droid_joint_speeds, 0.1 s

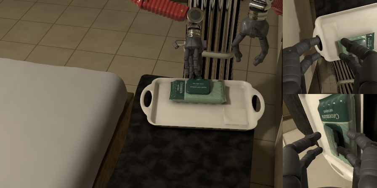R joints 47 25 -98 103 -10 -72 -73, 484 -19 84, 77 13 -62, -63 13 -76, 51, tips 18 -25 146, 18 43 149, -18 22 146, -18 -24 147. L joints 48 13 -24 87 30 -114 112, 598 181 269, 17 -5 -98, -9 -100 3, 42, tips 18 29 146, 18 -29 147, -18 -29 147, -18 29 147. Torso joints 525. Camera 1809 151 1114, -73 -22 -65, -25 97 -4

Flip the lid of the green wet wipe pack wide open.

[0.13, -0.05, -0.17, 0.00, -0.06, -0.09, -0.34, 0.67, 0.000, 0.000, 0.000, 0.000, -0.104, -0.007, 0.000, 0.000, 0.000, 0.000, 0.000, 0.000, 0.00, 0.00, 0.00, -0.01, 0.00, 0.00, 0.00, 0.67, 0.000, 0.000, 0.000, 0.000, 0.000, 0.000, 0.000, 0.000, 0.000, 0.000, 0.000, 0.000, 0.000]
